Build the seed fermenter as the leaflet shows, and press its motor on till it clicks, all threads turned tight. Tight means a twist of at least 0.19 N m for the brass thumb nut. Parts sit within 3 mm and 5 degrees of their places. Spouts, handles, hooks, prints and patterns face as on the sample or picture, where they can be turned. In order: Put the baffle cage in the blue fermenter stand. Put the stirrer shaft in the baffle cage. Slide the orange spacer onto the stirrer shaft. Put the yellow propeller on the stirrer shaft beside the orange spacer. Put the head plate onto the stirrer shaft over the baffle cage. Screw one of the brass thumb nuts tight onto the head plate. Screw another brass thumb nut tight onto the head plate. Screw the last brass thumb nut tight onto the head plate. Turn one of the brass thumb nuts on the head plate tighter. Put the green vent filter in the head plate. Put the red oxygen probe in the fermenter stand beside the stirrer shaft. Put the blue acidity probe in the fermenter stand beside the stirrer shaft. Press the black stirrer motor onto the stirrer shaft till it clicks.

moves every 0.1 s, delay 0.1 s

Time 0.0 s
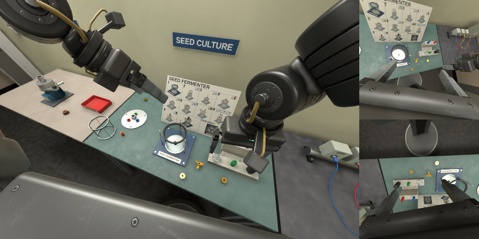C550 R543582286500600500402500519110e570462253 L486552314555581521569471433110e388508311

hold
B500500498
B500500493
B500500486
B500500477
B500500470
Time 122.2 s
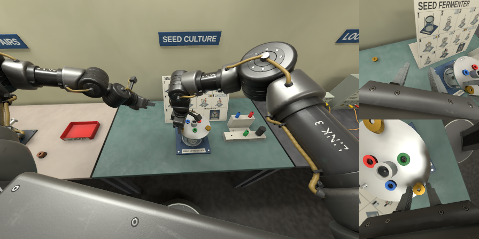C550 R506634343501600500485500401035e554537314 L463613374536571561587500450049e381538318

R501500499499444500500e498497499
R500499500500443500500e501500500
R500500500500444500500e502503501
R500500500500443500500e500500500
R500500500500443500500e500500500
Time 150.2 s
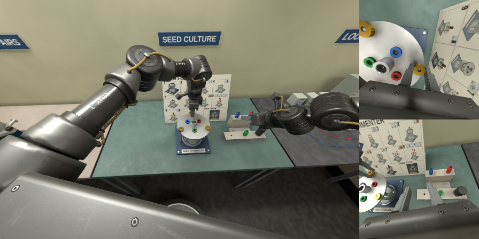C550 R588613350484570569598500522042e649537272 L523633373500600500525500597028e477544335

L500500500500558500500
L500500501500558500500
L500500501501559500500e503495498
L500500501501559500500e502500499
L500500501500558500500e500501500
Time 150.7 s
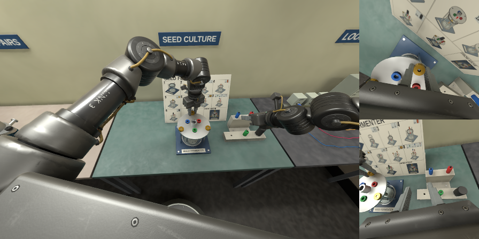C550 R588613350484570569598500522042e649537272 L523633373500600500593500537027e478540334

L501500501501558500500e500500500
L501500501501558500500e501502500
L501500501500558500500e500500500
L501500501500558500500e500500500
L501500501501558500500e500501500
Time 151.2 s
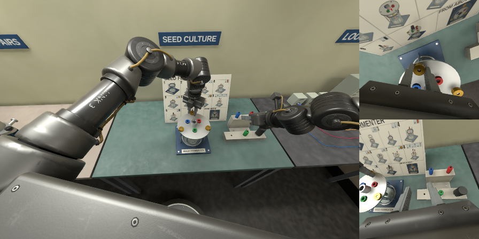C550 R588612350484570569598500522042e649537272 L522633372500600500572500431027e478540334

L502500501501559500500e500500500
L502500501500559500500e500499500
L502500501500558500500e500499500
L502500500501558500500e500499500
L502500500500558500500e500500500
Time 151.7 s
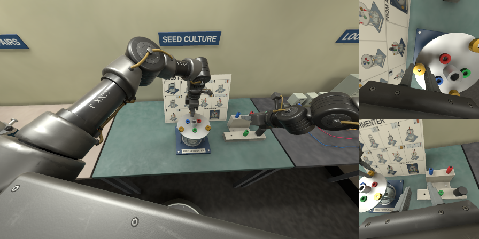C550 R588613350484570569598500522042e650537272 L522633373500600500486500401027e478540334

L502500500500554500500
L502500500500536499500
hold
hold
hold
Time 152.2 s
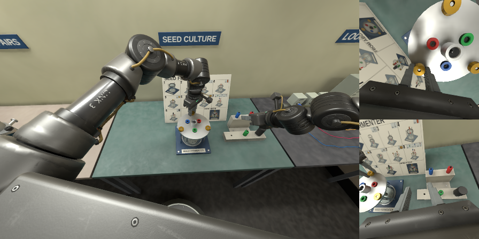C550 R588613350484570569598500522042e649537272 L522633373500600500431500428027e479539334

L502500500500477500510
L502500500500453500507
L502500500500442499500
L500500500500441499500
L499500500500442500500
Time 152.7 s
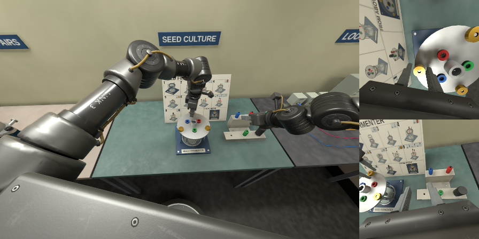C550 R588613350484570569598500522042e649537272 L523633373500600500486500401034e478542334

L499500499500442500500
L500500499500442500500e500507500
L500500500500442500500e500501500
L500499500500442500500e500500500
L500500500500442500500e500500501
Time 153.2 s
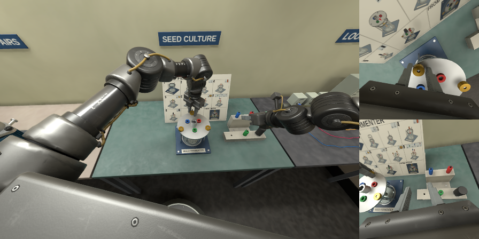C550 R588613350484570569598500522042e649537272 L523633373500600500584500446034e477546335

L499500500500441500500e500500500
L500500500500442500500e500499501
L500500500500442500500e500500501
L500500500500441500500e500501501
L500500499499442500500e500499501
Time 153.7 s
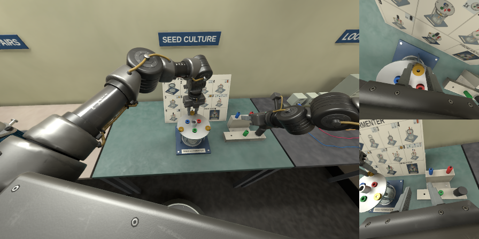C550 R588613350484570569598500522042e649537272 L523633373500600501593500537034e477547335

L500499500499442500500e501499501
L500499500500441500500e500498500
L500500499500441500500e499502501
L499500499500442500500e499502500
L499500501500449500489e500497500
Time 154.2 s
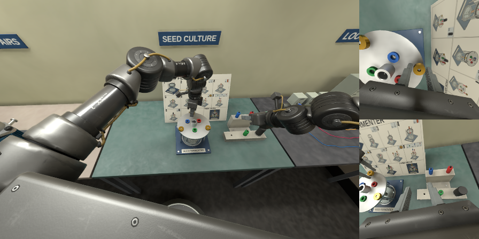C550 R588613350484570569598500522042e649537272 L523633373500600500505500600034e477547335

L500501500500488500500
L500499500500531500500
L500499499500554500500
L500499500500558500500
L500499501500559500500
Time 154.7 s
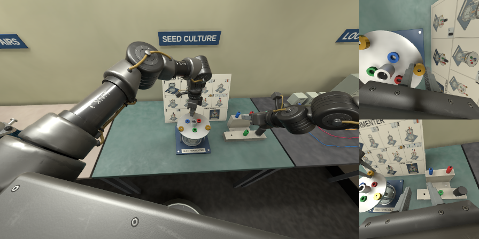C550 R588612350484570569598500522042e649537272 L523633373500600500535500594027e477543335

L500499501501558500495e500491499
L500499501501558500500e500498500
L500499501501558500500
L500499501501558500500e500500500
L501499501501559500500e500501500
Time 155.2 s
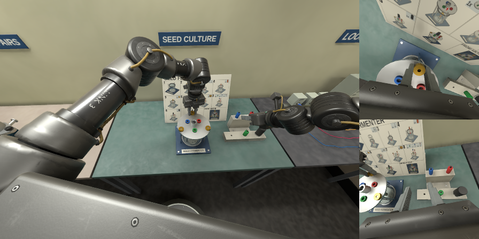C550 R588613350484570569598500522042e649537272 L523633372500600500599500517027e478540334

L501499501500558500500e500501500
L501499501500558500500e502499499
L501499501500558500500e500500500
L502499501500558500500e500499500
L502499501500558500500e500499500
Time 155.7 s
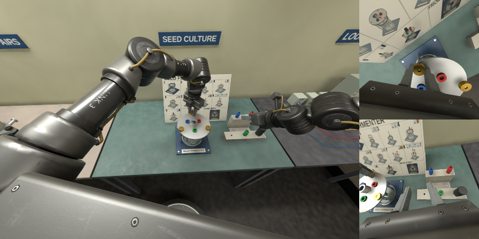C550 R588612350484570569598500522042e649537272 L522633372500600500556500417027e478540334

L502499501500559500500e500500500
L502499501500559500500e499498500
L502499500500558500500e500500500
L502499500500559500500
L502499500500555499500e501495499
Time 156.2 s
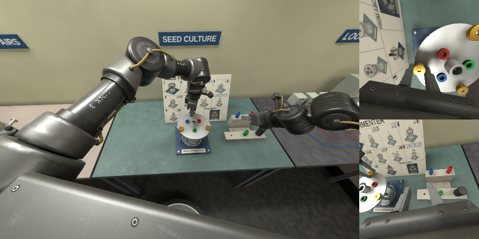C550 R588613350484570569598500522042e649537272 L522633373500600500466500406027e478540334

L502499500500535499500
L502499499500514500500
hold
hold
L502499499500476499510
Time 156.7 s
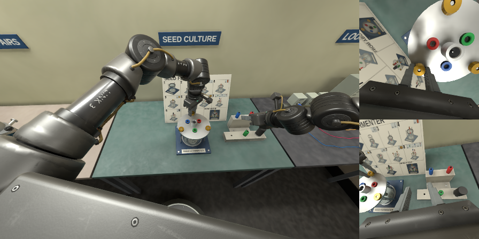C550 R588613350484570569598500522042e650537272 L523634373500600500431500428027e479539333

L502499499500453499507
L502499499500442499500
L502499500500441499500
L500500500500440500500
L499500500500442500500
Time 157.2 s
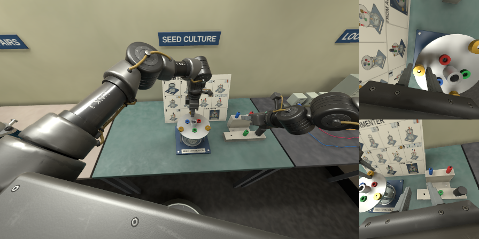C550 R588613350484570569598500522042e649537272 L523633373501600500507500400034e477543335

L500501499500442500500e499508502
L499500500499442500500e501502500
L500500500499442500500e502499500
L500499500500441500500e500499500
L501500499500442500500e500502500
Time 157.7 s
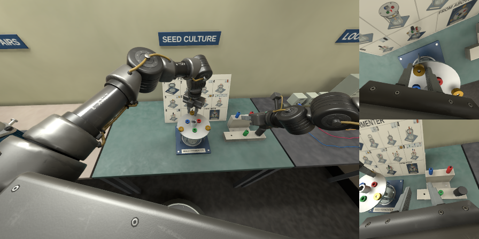C550 R588613350484570569598500522042e649537272 L523633373500600500590500456034e477546335

L500500500500442500500e499499501
L499500500500442500500
L499499500500442500500e499499501
L500500500500442500500e500500501
L500499500500441500500e501499499
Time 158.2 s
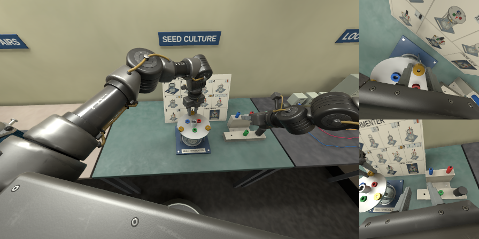C550 R588613350484570569598500522042e649538272 L523633373500600500583499555034e477547335

L500501499500442500500e500499500
L500499500500442500500e500497500
L499500500500441500500e500501501
L500500500500450500489e500500501
L500500500500488500500
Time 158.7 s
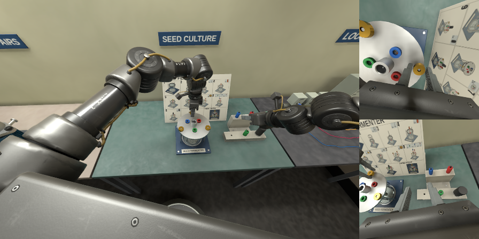C550 R588613350484570569598500522042e649537272 L523633373500600501495499600034e477547335

L500500499500530500500
L500499500500554500500
L500499500500559500500
L500499500500558500496
L500499501500558500500
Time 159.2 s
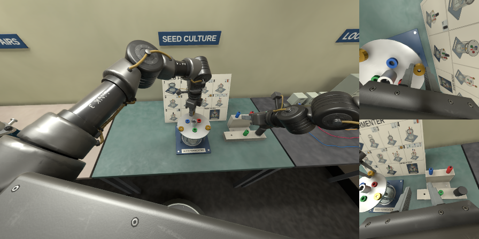C550 R588612350484570569598500522042e649537272 L523633373500600500554499584027e477542335

L500499501500558500500e502497499
L500499501500559500500
L500499501500558500500e500499500
L501499501501558500500e501503500
L501499501501558500500e501503500
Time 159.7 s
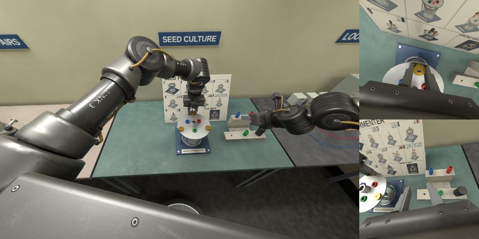C550 R588613350484570569598500522042e649537272 L523633372500600500600500496027e478540334

L501499501501558500500e502499499
L501499501501558500500e502499499
L501499501501558500500e500501500
L502499501501559500500e500500500
L502499501501558500500e502499499
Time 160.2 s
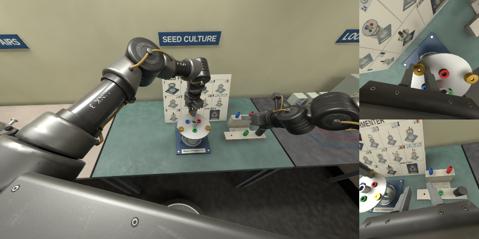C550 R588613350484570569598500522042e649537272 L522633372500600500547500412027e478540334

L502499501501558500500e500499500
L502499500501558499500e500500500
L502499500501558499500e500500500
L502499500501554499500
L502499500501535499500
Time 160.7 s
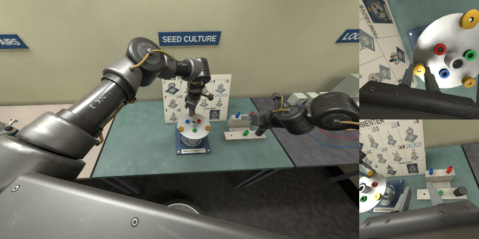C550 R588613350484570569598500522042e649537272 L522634372500600500448500414027e478540334

L502499500500515499500
hold
hold
L502499500501477499510
L502499500501454499508
